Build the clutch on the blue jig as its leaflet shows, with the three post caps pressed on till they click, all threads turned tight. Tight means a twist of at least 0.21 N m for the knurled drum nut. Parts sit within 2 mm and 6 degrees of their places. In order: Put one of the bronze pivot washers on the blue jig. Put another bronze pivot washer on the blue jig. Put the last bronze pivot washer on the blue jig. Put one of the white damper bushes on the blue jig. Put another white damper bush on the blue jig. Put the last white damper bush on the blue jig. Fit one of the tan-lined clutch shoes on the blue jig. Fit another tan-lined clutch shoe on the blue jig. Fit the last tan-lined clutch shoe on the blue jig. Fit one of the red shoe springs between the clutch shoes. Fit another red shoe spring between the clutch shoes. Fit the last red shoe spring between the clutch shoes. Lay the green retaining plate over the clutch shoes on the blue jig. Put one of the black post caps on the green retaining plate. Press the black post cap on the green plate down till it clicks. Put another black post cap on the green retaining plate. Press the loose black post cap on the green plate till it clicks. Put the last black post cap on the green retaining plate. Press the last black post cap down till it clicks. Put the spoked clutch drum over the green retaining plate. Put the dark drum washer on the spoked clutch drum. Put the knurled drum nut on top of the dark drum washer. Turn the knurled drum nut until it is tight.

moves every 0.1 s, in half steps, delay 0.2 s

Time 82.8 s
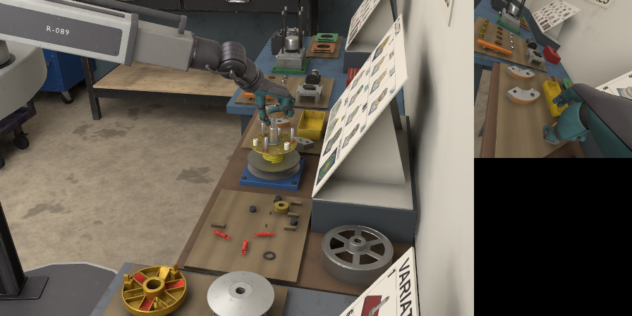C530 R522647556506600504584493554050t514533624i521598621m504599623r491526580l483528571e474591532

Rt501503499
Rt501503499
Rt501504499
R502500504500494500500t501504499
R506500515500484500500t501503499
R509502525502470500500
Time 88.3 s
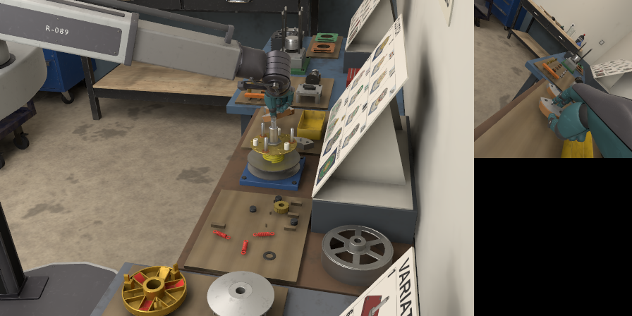C530 R523651567501600509510491599027t516554615i522596621m504595623r491527580l483528572e500597533

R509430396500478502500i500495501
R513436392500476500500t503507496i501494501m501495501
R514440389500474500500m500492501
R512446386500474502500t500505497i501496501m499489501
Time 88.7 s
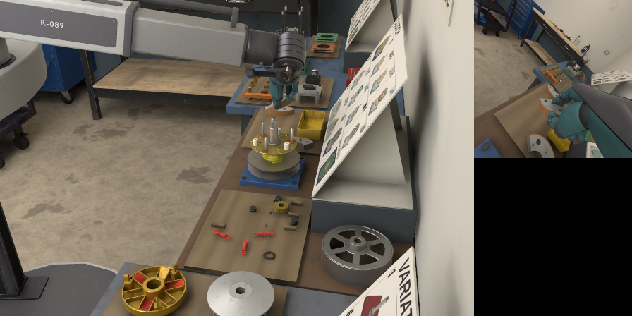C530 R525635547500600510496490599026t519556614i521595622m505598622r491527580l483528572e505584517

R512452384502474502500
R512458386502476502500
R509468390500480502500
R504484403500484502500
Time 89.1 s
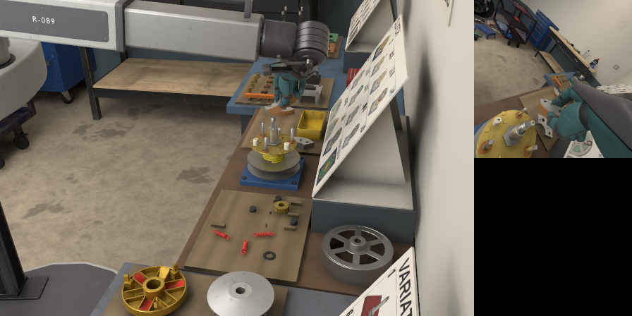C530 R527625525498599511479489597025t520554615i521594622m505596623r491527580l483528572e513574497

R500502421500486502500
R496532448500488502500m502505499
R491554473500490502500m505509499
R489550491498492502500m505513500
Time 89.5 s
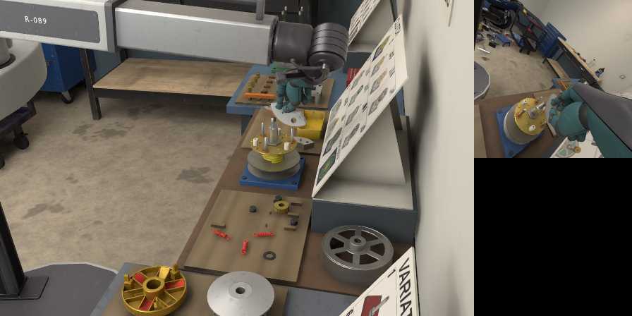C530 R529620505496599512467487594015t519560612i522591623m500590623r491527580l483528572e519570479

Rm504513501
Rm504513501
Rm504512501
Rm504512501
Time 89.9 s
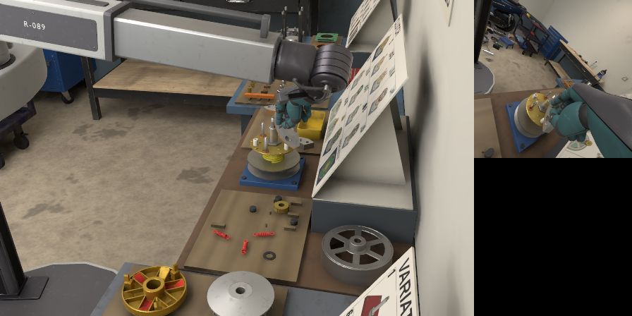C530 R528627499495599514465485592009t519561611i522591623m503579621r491527580l483528572e520577475

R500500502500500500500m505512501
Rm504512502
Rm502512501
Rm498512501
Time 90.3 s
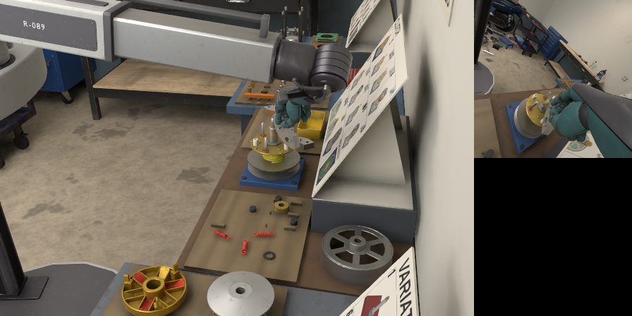C530 R528627500494599514465485592008t519561611i523591623m506578621r491527580l483528572e520577475

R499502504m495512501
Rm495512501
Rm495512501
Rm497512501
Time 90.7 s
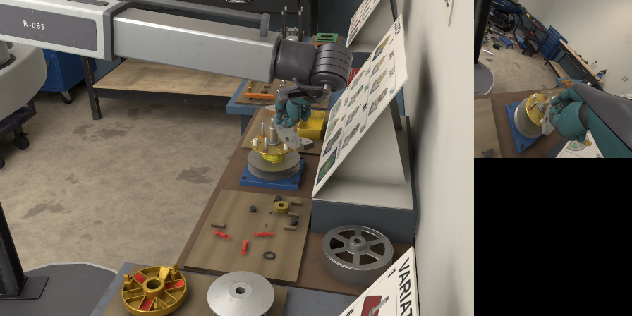C530 R528627499494599513465485592009t519561611i522591623m504579621r491527580l483528572e520577475

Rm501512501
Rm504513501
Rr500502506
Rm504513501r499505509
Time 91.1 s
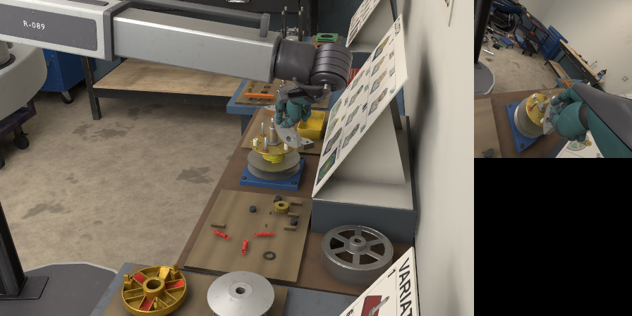C530 R528627499495599513465486592009t519561611i522591623m500580621r491527580l483528572e520577475

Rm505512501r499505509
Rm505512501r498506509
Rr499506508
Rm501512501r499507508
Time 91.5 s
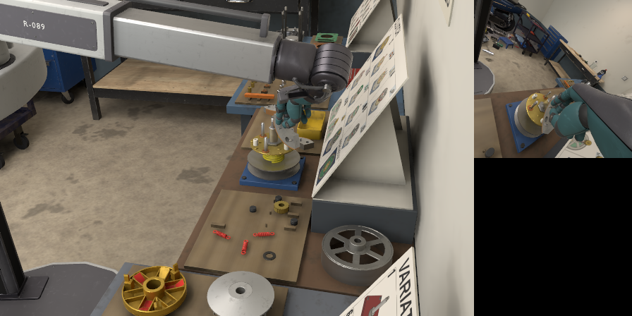C530 R528627499495599513465486593009t519561611i522591623m506580621r490531589l484528573e520577475

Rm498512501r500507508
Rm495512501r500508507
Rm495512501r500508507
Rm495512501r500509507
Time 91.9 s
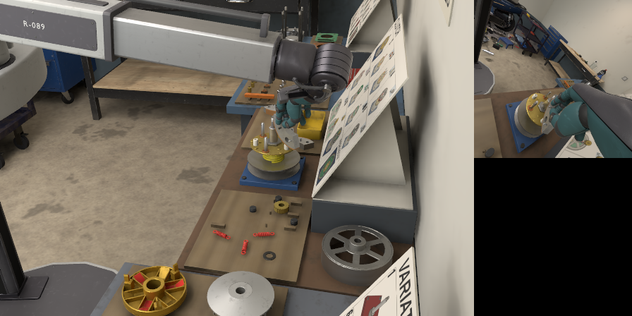C530 R528627499495599513465486592009t519561611i522591623m505580621r489539599l484528573e520577475

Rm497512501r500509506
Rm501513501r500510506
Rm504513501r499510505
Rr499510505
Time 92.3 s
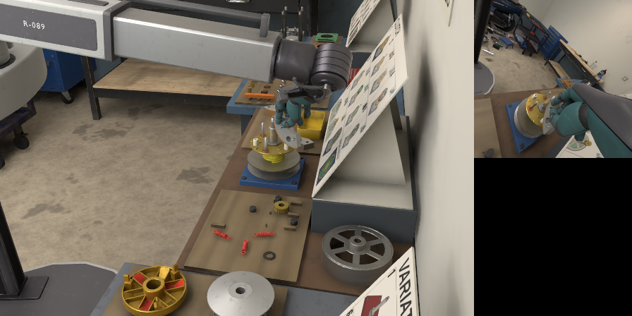C530 R528627499495599513465486592009t519561611i522591623m500581622r489550607l484528573e520577475

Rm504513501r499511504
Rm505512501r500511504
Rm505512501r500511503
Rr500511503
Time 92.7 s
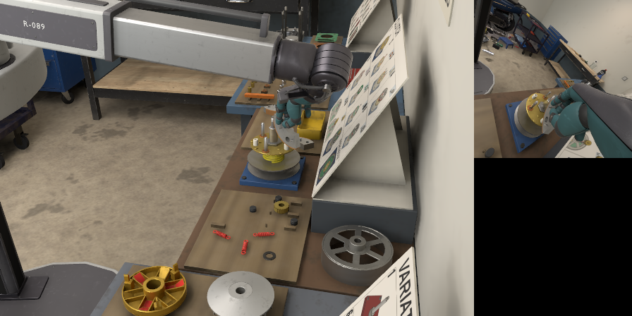C530 R528627499495599513465486593009t519561611i522591623m504580622r488563613l484528573e520577475

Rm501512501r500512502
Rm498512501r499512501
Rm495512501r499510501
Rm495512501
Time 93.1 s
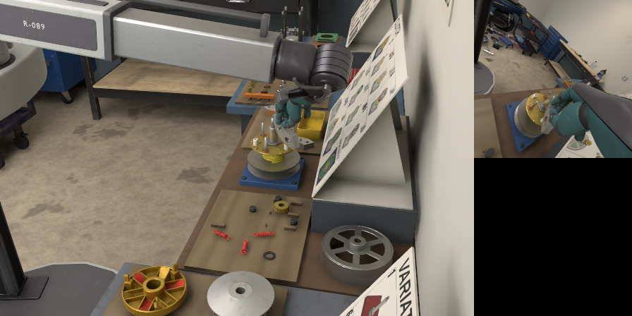C530 R528627499495599513465485593009t519561611i523591623m506580622r488577617l484528573e520577475

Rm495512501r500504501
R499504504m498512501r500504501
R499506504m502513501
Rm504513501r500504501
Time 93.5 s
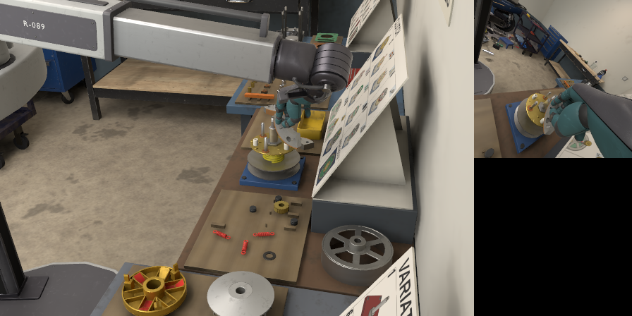C530 R528627499495599513465486592009t519561611i522591623m501580622r487585618l484528573e520577475

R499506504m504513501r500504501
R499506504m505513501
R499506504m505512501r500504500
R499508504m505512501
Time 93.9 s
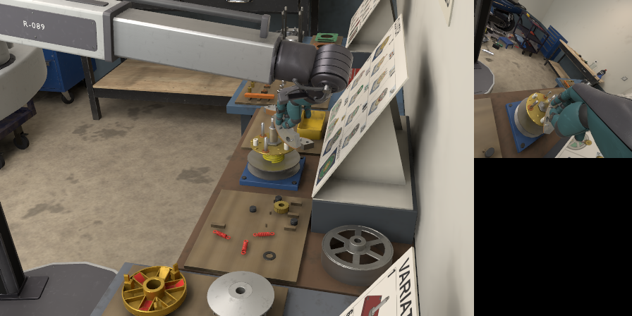C530 R528627499495599514465485593010t519561611i522591623m504581622r487590619l484528573e520577474

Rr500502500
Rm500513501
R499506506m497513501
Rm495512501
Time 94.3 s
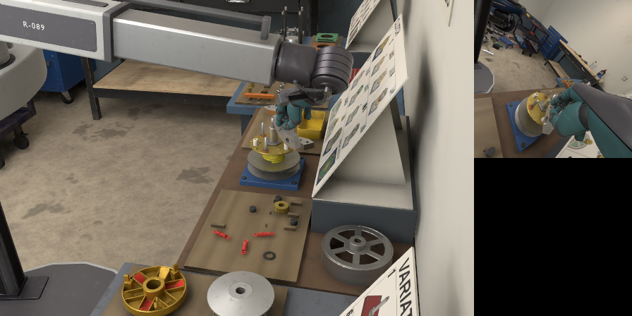C530 R528628499494599514465485592010t519561611i523591623m507581622r487593619l484528573e520578474

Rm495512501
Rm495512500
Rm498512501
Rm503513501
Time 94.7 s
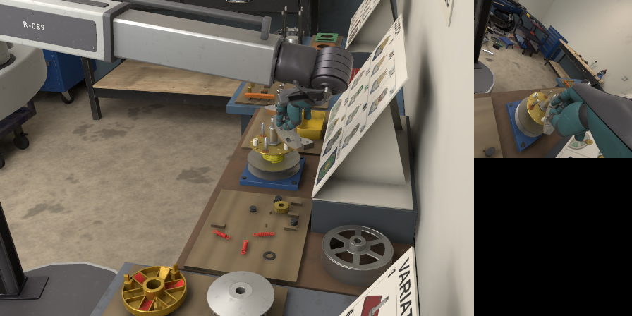C530 R528628499495599514465485592010t519561611i522591623m502581622r487593619l484528573e520578474

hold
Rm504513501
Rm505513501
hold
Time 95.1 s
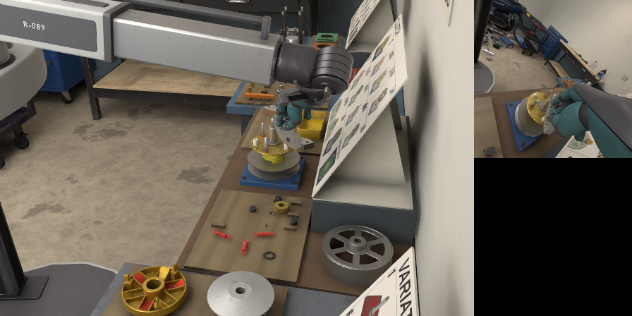C530 R528628499495599514465485592010t519561611i522591623m502581622r487593619l484528573e520578474

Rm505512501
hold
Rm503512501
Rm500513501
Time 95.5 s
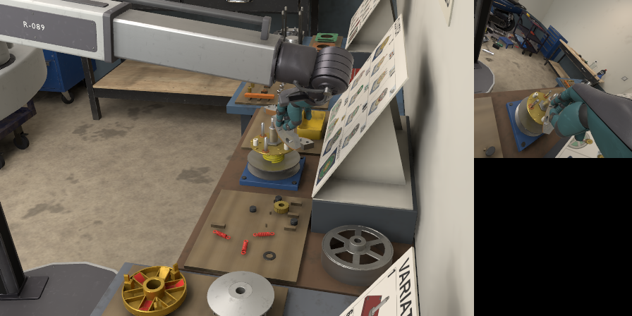C530 R528628499495599514465485592010t519561611i523591623m506581622r487593619l484528573e520578474

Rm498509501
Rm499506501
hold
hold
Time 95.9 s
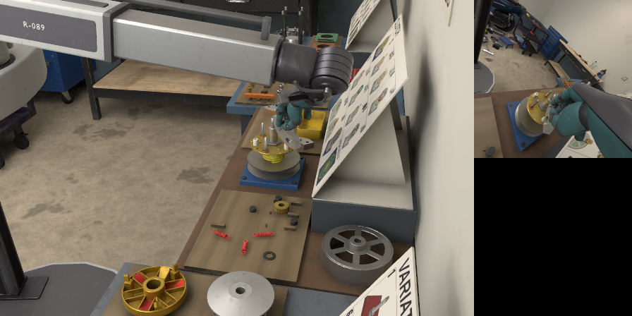C530 R528628499494599514465485592010t519561611i523591623m504581622r487593619l484528573e521578474

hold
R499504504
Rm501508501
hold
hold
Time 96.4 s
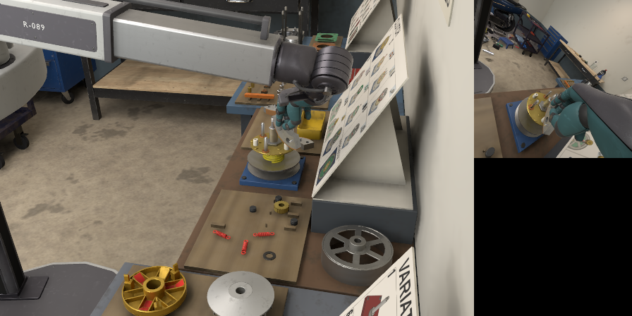C530 R528628499494599514465485592009t519561611i523590623m504579622r487593619l484528573e520578474

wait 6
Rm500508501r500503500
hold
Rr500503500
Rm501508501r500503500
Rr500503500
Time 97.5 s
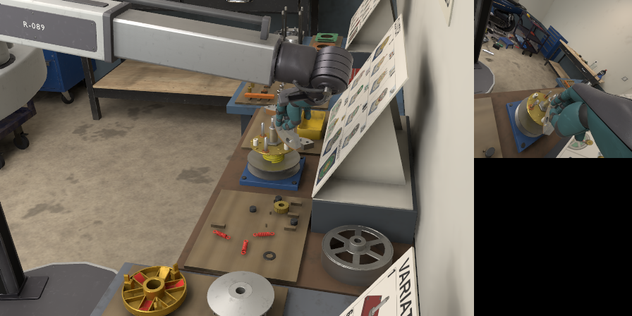C530 R528628499494599514465485592009t519561611i523590623m504579622r487596619l484528573e520578474

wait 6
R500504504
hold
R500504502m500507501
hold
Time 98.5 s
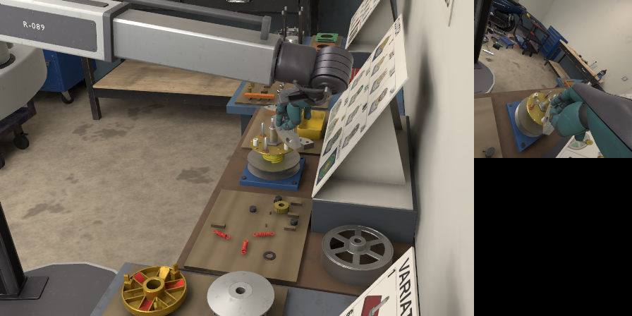C530 R528628499494599514465485592009t519561611i523590623m504580622r487599619l484528573e520578474

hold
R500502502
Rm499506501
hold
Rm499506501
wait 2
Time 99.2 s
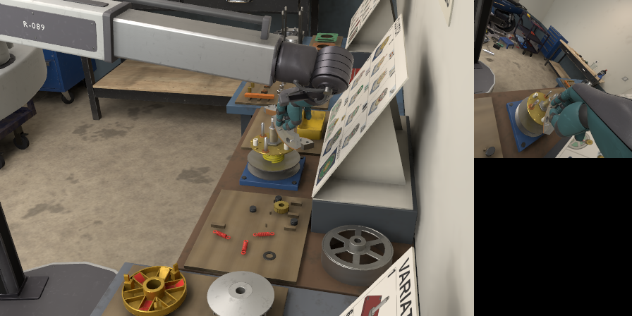C530 R528628499494599513465485592010t519561611i522591623m503581623r487599619l484528573e521578474

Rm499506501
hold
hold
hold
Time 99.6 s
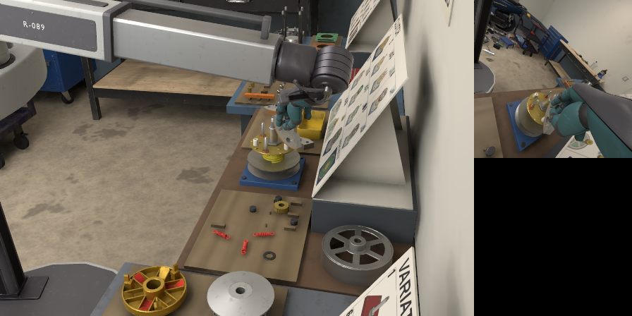C530 R528628499495599513464486592010t519561611i522591623m503581623r487599619l484528573e521578474

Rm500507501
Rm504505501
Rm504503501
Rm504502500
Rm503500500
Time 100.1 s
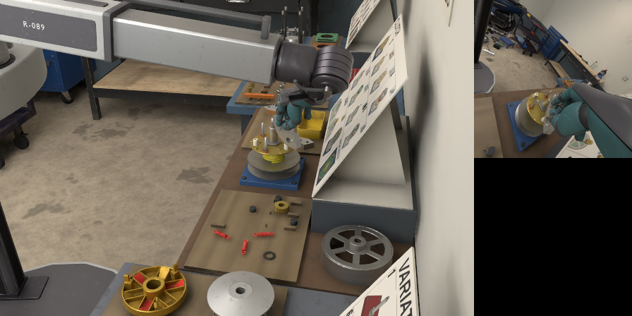C530 R528628499495599513464486592010t519561611i522591623m504581623r487599619l484528573e521578474

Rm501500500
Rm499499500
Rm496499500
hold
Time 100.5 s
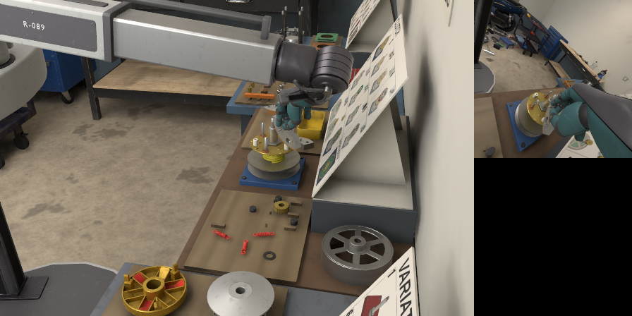C530 R528628499494599513464485592009t519561611i523590623m506579623r487599619l484528573e521578474

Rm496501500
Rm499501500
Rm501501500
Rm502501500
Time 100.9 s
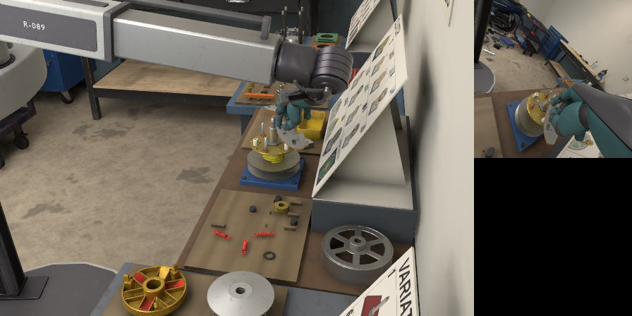C530 R528628499494599513464486592008t519561611i522591623m502578623r487599619l484528573e521578475

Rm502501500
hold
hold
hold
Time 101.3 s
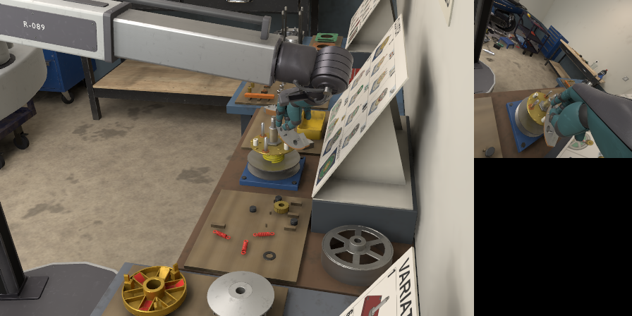C530 R528628499495599513464486592009t519561611i522591623m504579623r487599619l484528573e521578475

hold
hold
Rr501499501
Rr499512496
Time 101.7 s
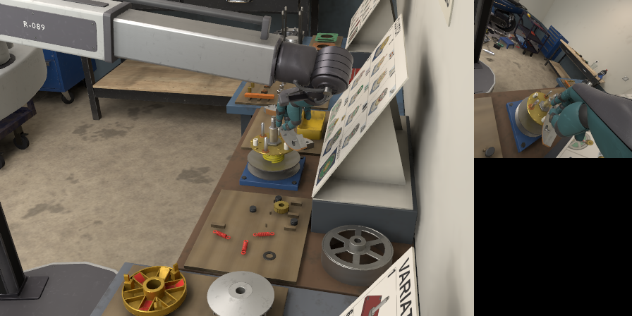C530 R528628499495599513464486592009t519561611i522591623m504579623r487599619l484528573e521578475

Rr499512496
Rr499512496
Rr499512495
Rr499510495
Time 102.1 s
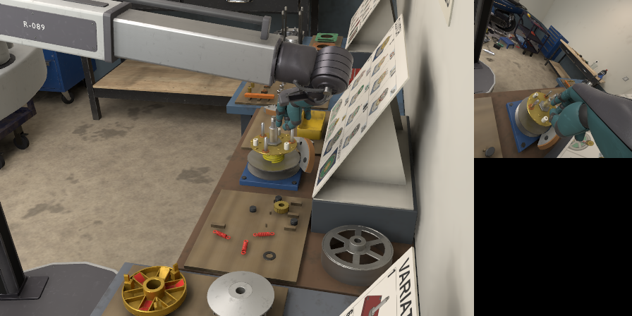C530 R528628499495599513464486592009t519561611i522591623m504579623r486609616l484528573e521578475

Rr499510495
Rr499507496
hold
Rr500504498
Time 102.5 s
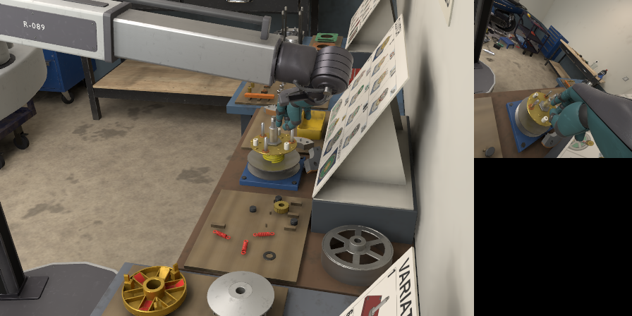C530 R528628499495599513464486592009t519561611i522591623m504579623r485621611l484528573e521578475

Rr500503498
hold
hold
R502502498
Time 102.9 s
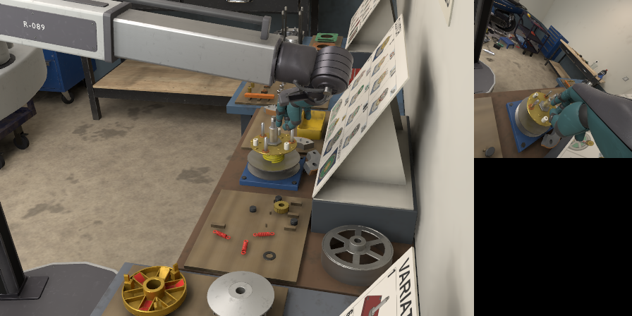C530 R528628499495599513464486592009t519561611i522591623m504579623r485626608l484528573e521578475

R501502494
R499502492
R499502492
R499504494
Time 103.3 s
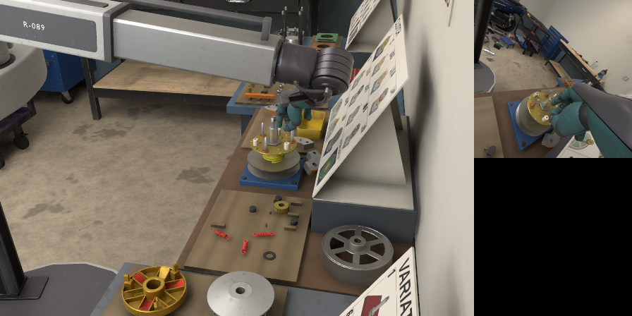C530 R528629499495599513464486592009t519561611i522591623m504579623r485626607l484528573e521578474

R499504494
hold
hold
hold
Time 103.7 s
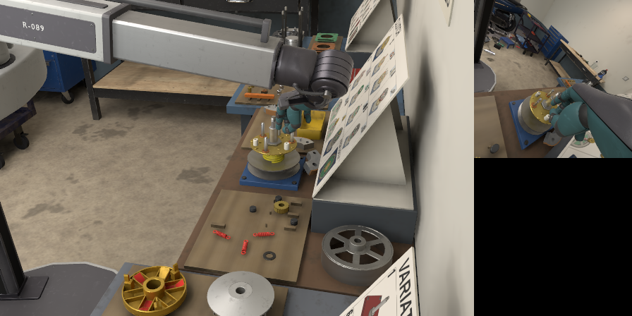C530 R528629497495599513464486592009t519561611i522591623m504579623r485626607l484528573e520579473

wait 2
Rt496483509i499509498m500512501r501494504
Rm500513501r501489507
Rm500513500r500489507
Rt499494503m500511499r498488506
Rr495488505
Rr496487505
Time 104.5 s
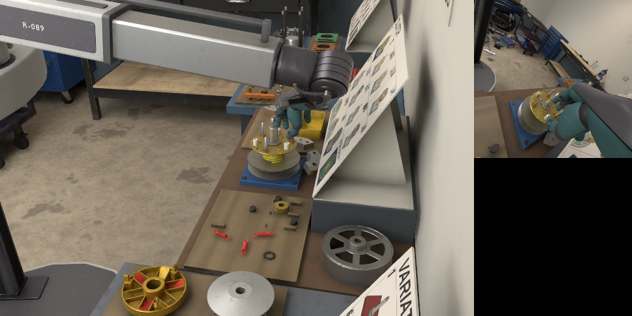C530 R528629497495599513464486592034t516546619i521599621m504591624r486617613l484528573e520579473

Rr498487504
Rr500488503
Rr501487503
Rr502487502
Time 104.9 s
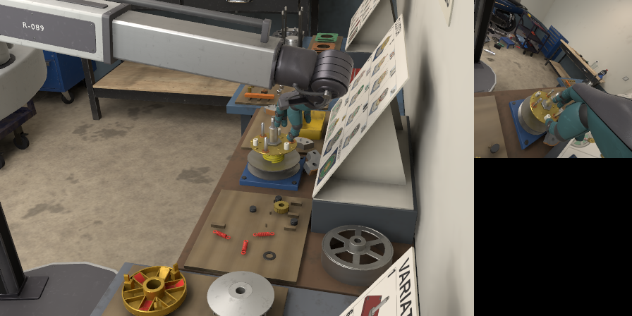C530 R528629497495599513464486592040t516544621i521599620m504598623r481603619l484528573e520579473

Rr502487501
Rr502487501
R502496500r502487500
R502482500r502488499
